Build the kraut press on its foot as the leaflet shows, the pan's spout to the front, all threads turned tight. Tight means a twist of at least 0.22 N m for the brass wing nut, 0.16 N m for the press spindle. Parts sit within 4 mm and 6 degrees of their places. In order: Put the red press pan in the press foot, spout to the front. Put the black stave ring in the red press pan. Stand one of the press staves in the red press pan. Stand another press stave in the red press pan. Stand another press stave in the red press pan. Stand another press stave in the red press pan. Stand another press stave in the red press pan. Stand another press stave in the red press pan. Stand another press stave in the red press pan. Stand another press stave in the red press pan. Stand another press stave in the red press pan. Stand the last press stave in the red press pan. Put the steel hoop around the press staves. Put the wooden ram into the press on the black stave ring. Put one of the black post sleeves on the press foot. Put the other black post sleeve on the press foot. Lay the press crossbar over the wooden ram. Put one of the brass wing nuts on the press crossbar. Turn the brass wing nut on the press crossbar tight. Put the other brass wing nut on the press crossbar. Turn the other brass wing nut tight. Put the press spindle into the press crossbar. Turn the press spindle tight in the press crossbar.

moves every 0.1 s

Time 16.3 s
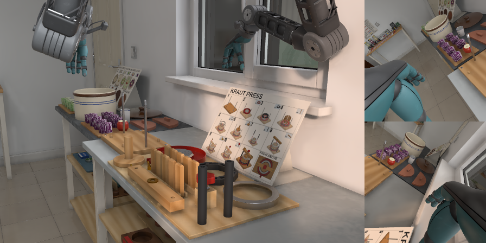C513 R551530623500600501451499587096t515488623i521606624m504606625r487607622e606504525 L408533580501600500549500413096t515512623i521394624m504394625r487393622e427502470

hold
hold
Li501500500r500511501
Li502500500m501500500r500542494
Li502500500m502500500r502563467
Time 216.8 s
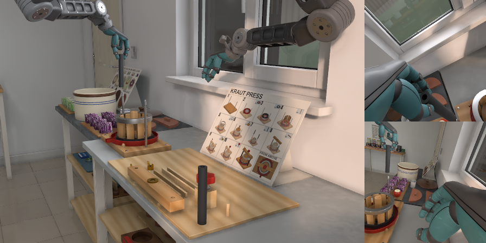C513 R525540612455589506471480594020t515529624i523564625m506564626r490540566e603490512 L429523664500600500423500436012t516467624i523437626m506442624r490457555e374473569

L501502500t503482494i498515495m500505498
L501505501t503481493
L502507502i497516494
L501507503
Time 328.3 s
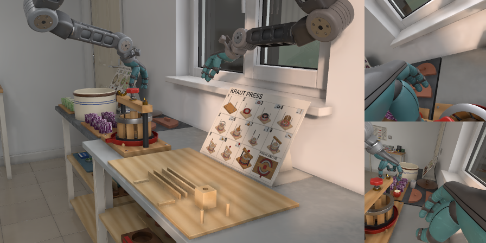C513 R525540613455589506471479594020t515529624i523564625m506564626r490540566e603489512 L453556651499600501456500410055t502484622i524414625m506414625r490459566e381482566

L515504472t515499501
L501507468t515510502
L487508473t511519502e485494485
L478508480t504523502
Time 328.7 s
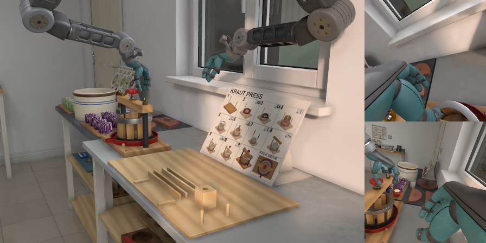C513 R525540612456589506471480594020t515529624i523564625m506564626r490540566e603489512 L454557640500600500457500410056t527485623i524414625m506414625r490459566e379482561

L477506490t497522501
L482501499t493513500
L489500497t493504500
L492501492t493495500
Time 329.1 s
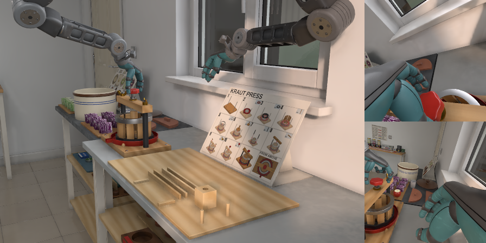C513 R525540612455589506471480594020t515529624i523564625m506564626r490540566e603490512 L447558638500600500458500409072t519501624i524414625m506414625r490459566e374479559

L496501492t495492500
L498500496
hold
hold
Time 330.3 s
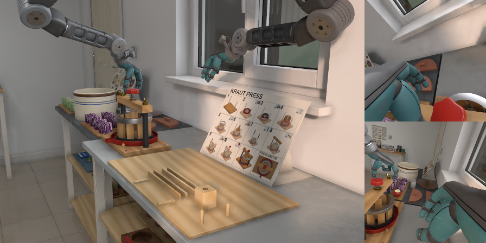C513 R525540612455589506471479594020t515529624i523564625m506564626r490540566e603490512 L446558649500600500457500410069t507498623i524414625m506414625r490459566e377479564

L525500508t509490501
L528501497t513492501
L524503484t514499501
L515505476t513506501
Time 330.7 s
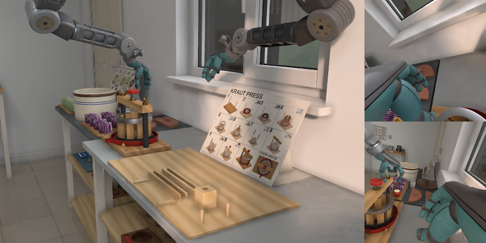C513 R525540612456589506471479594020t515529624i523564625m506564626r490540566e603490512 L455557649501600500457501410051t517480624i524414625m506414625r490459566e382483566

L502506473t508511501
L492505474t503514501
L483503481t498514500
L480502489t496511500
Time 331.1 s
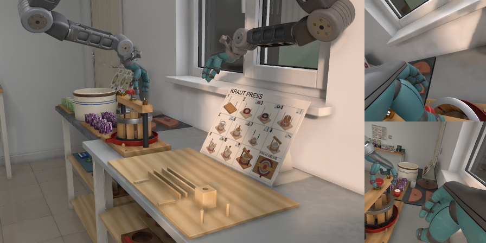C513 R525540612455589506471480594020t515529624i523564625m506564626r490540566e603490512 L452558640501600500458500409065t526493625i524414625m506414625r490459566e378482560

L482501496t495508499
L485500498t494503500
L490500496t492500500
L493501492t492497500
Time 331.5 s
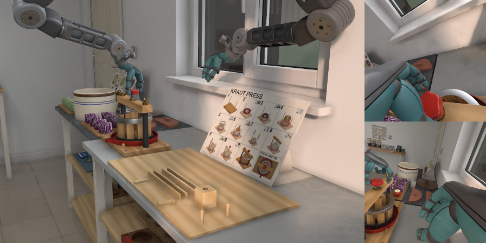C513 R525540612455589506471479594020t515529624i523564625m506564626r490540566e603489512 L447558638500600500457500409070t517498624i524414625m506414625r490459566e374479558

L497501492t496495500
Lt499495500e497496501
hold
hold
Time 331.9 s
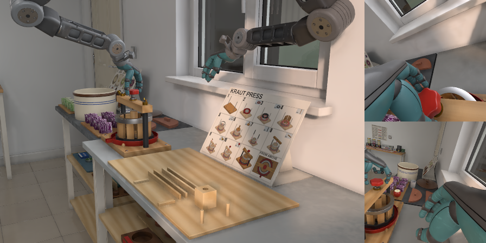C513 R525540612455589506471480594020t515529624i523564625m506564626r490540566e603489512 L446558637500600500458500409064t515493624i524414625m506414625r490459566e373478558

hold
hold
hold
L500501500
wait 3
L499499500t500495500i500505500m500505500
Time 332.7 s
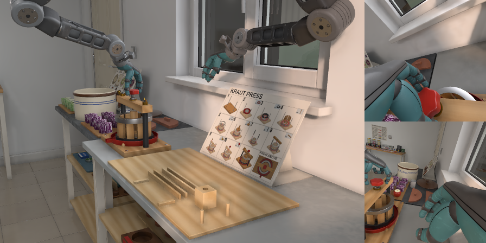C513 R525540612455589506471480594020t515529624i523564625m506564626r490540566e603489512 L446559637500600500457500409064t515493624i524414625m506414625r490459566e373478558

L499499499500500501500
Lt500495500i500505500m500505500
Lt500496500i500505500m500505500
Lt500496500i500505500m500505500
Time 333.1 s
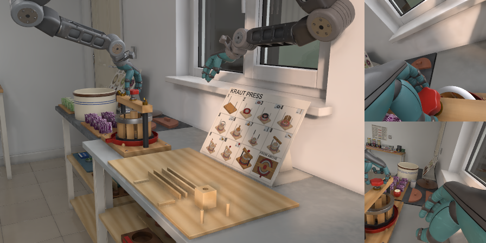C513 R525540612455589506471480594020t515529624i523564625m506564626r490540566e603489512 L446558636500600500457500409051t515487624i524421625m506421626r490459566e373478558

Lt500496500i500505500m500505500
Lt500501500i499500500m500505500
Lt501490499i499505500m500505499r500500499
L500500500t501477496i499511498m500510497r500500497
Lt502467492i499516497m500514495
Lt502469492m500514495r500500497
Lt503467492i498517497m500516495r500500497
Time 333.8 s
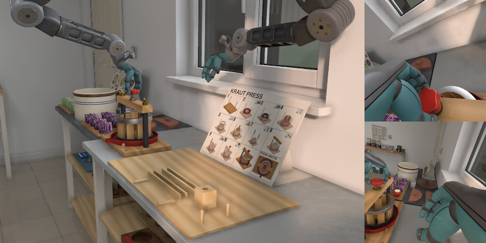C513 R525540612455589506471480594020t515529624i523564625m506564626r490540566e603489512 L446558636499600500458500409045t515484624i524423625m506424625r490459563e373478558

Lr500500497
Lr500500497
L500499500
Lr500499497
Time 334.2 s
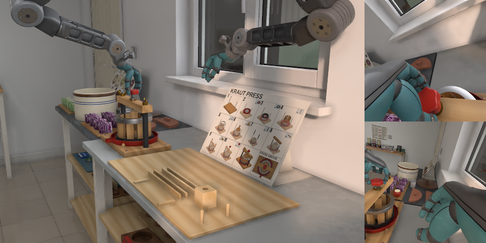C513 R525540612455589506471480594020t515529624i523564625m506564626r490540566e603489512 L446558636499600500458499409045t515484624i524423625m506424625r490459559e373478558

hold
hold
L501499501500508500500r500499498
L501499501500516500500
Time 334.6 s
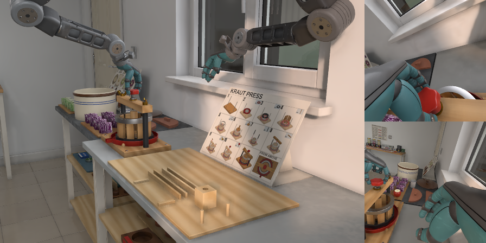C513 R525540612455589506471480594020t515529624i523564625m506564626r490540566e603489512 L446558636499600500454499411045t515484624i524424625m506424625r490458557e372477559

L501499500500519500500
L501499500500519500500
L501499500500519499500
L501499500500519499500
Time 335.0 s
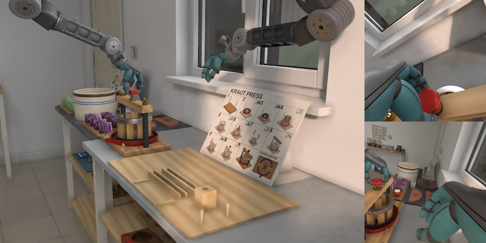C513 R525540612455589506471479594020t515529624i523564625m506564626r490540566e603489512 L446558636499600500431500427045t515484625i524424625m506424625r490458556e369470565

L501499500500518500500
L500499500500518500500
L500499500500519500500
L500499501500519500500
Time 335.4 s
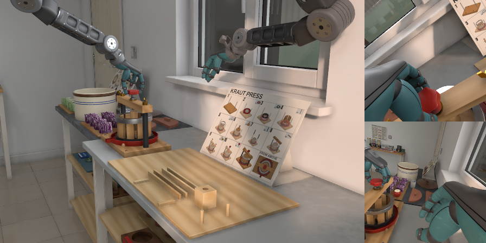C513 R525540612455589506471479594020t515529624i523564625m506564626r490540566e603489512 L446558636500600500414500448045t515484625i524424626m506424625r490458556e369465571

L500499501500519500500
L500499500500519500500
L501499500500519500500
L501499500499519500500
